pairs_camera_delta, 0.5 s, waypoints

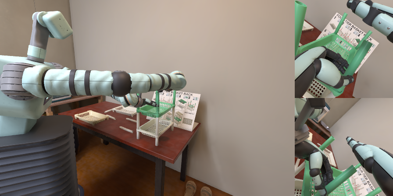R 48 -10 833, -23 76 61, -40 -65 65, 25, tips 47 87 62, 22 120 82, 4 129 86. L 56 42 845, 95 30 11, 11 3 -99, 12, tips 12 -24 104, 19 -50 105, 4 -48 105. Base. Camera 1109, 2 -97 -24

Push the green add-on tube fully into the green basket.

R: position x=+0 y=+20 z=+6 grip=+1 thumb thumb_x=+0 thumb_y=-1 thumb_z=+0 index index_x=+0 index_y=+0 index_z=+0 middle middle_x=+0 middle_y=+1 middle_z=-1 | L: position x=+1 y=+5 z=-12 rotation rx=+13.2 ry=+0.0 rz=+1.3 grip=-12 thumb thumb_x=+0 thumb_y=-14 thumb_z=-4 index index_x=+0 index_y=+5 index_z=-1 middle middle_x=+0 middle_y=+9 middle_z=-4 | base forward=+0 left=+0 turn_left=+0.0
